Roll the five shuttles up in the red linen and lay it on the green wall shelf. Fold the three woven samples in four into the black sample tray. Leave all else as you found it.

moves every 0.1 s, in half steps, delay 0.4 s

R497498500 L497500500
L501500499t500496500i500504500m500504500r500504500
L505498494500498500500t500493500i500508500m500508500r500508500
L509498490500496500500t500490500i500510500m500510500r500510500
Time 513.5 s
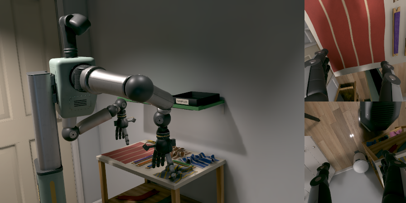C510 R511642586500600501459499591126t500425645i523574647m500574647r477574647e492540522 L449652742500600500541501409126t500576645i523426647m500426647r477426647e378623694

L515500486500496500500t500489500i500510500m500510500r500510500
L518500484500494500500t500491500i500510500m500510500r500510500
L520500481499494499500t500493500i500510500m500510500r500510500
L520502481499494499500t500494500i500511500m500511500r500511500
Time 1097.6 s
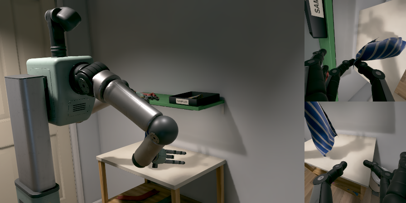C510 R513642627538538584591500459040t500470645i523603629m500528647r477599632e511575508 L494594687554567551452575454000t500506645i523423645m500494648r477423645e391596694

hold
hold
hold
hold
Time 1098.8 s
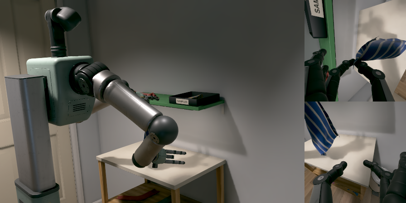C510 R513642627538538584591500459040t500470645i523603629m500528647r477599632e511575508 L494594687554567551452575454000t500506645i523423645m500494648r477423645e391596694

hold
hold
hold
hold
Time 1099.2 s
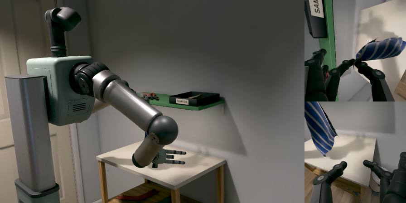C510 R513642627538538584591500459040t500470645i523603629m500528647r477599632e511575508 L494594687554567551452575454000t500506645i523423645m500494648r477423645e391596694

hold
L497498500500502500500e498514485
Le498526470
Le500530465
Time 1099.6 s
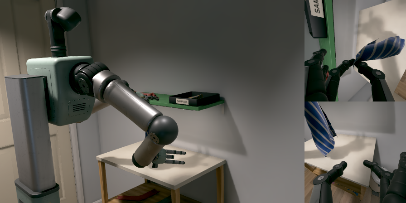C510 R513642627538538584591500459040t500470645i523603629m500528647r477599632e511575508 L494594687554567551452575454000t500506645i523423645m500494648r477423645e391596694

Le501526463
Le504524463
Le507522460
Le510522460
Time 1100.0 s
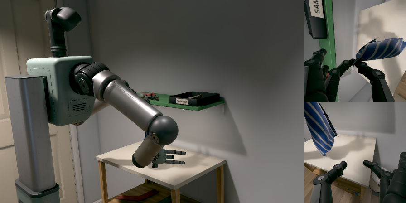C510 R513642627538538584591500459040t500470645i523603629m500528647r477599632e511575508 L494594687555567551452575454000t500506645i523423645m500494648r477423645e391600689

Le513520460
Le516518460
Le518514457
L499498499501502499500
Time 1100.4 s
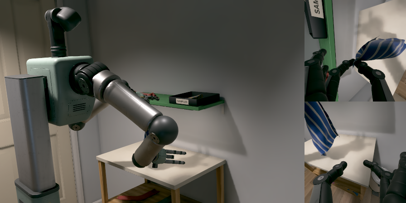C510 R513642627538537584591500459040t500470645i523603629m500528647r477599632e511575508 L494594687555567551452575454000t500506645i523423645m500494648r477423645e392605681

R499500501501496499500 L499498499501506499500e498506487
R500502500501494499500 L500498497501512496500e490508490
R503502500503492500500 L501500496503516494500
R501502501503490500500 L503500494503518494500
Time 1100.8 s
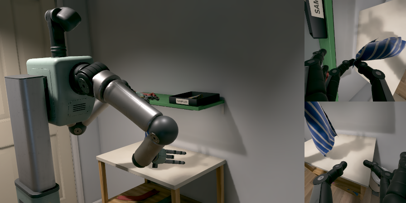C510 R513642627538537584591500459040t500470645i523603629m500528647r477599632e511575508 L494594687555566551452575455000t500506645i523423645m500494648r477423645e395609673

R503504503503490500500 L503500494503522494500
R504504501503490500500 L504500496503522491500
R504504501503488500500 L504500496503522491500
R504504501501488499500 L504500496504522493500
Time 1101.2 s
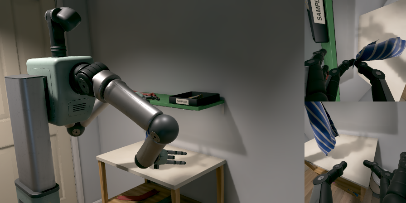C510 R514643627533536587593500464040t500470645i523603629m500528647r477599632e511573508 L495595686562564545449577461000t500506645i523423645m500494648r477423645e391610672

R503504500503488500500 L504500493504522493500
R504504501503488500500 L504498496504522493500
R504504501503490500500 L505498494501522493500
R504504498503490500500 L505500494501522493500
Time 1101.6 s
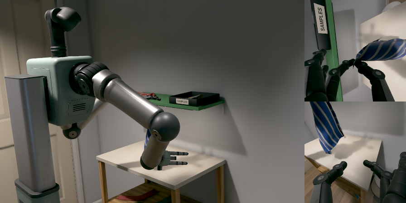C510 R515644628526534590596501472040t500470645i523603629m500528647r477599632e512571507 L497595684573559535448581472000t500506645i523423645m500494648r477423645e387613668

R504504498503488500500 L504500496504522493500e519504465
R504504501501488499500 L504498496504522493500
R504504504503490500500 L504498496501522493500
R503504503503490500500 L504500496501522493500
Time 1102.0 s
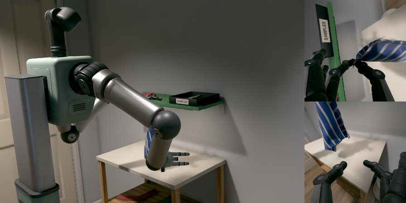C510 R516646628518532593598501480040t500470645i523603629m500528647r477599632e513570508 L499595683580555523448584482000t500506645i523423645m500494648r477423645e388616657

R501504501503488500500 L504500496504522493500
R504504501501488499500 L505498494503524494500e492492541
R504502501503490500500 L504498496500522494500e485488557
R504504501503490500500 L504498496498522493500e480486563
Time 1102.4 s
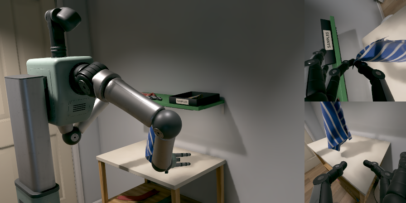C510 R517647628510530595599501489040t500470645i523603629m500528647r477599632e514570508 L501595681586550510451587493000t500506645i523423645m500494648r477423645e391616655

R503504503503488500500 L504500496497524494500e481486559
R503504503503488500500 L504498496498524493500e489484547
R504504501503490500500 L507498496498522493500e493486540
R506504500501490499500 L507498493498522493500e492482544
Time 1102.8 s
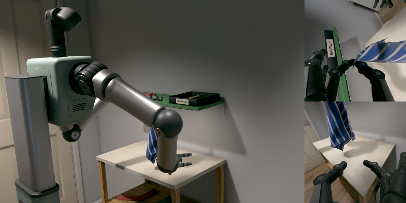C510 R519648629502528596600501497040t500470645i523603629m500528647r477599632e515570509 L503595680589546496454589502000t500506645i523423645m500494648r477423645e388614666

R504504501501488499500 L505496494498524493500e496482540
R503504503503488500500 L506498497497524494500e501480537
R503504503503490500500 L506500497497522494500e500478541
R504504501503490500500 L506498497498522493500
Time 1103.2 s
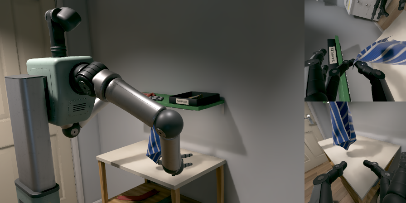C510 R520649629494526596600501506040t500470645i523603629m500528647r477599632e516570511 L505595678589541480459591508000t500506645i523423645m500494648r477423645e385610676

R504504501503488500500 L505498494498522493500e507478534
R504502501503488500500 L505496494498522493500e506472541
R504502501503488500500 L507498496498522493500e511472535
R503502503501490499500 L506498497497522494500
